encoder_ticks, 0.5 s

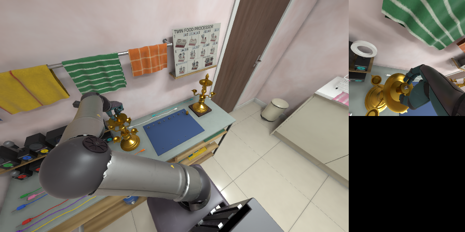R joints -66 42 -62 87 13 44 42, 596 170 1138, -2 0 -100, 87 -49 -2, 34, tips 15 22 124, 23 72 125, 6 71 125, -10 41 64, -22 40 57. Torso joints 770. Base. Camera 9 115 1655, 58 -35 -74, -52 -86 0
1302,2526,1348,3039,2200,2548,2528,34,15,22,124,23,72,125,6,71,125,-10,41,64,-22,40,57,770,0,0,2048

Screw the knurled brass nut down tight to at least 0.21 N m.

1317,2472,1392,3083,2192,2463,2416,34,15,22,124,23,72,125,6,71,125,-10,41,66,-21,39,59,770,0,0,2048
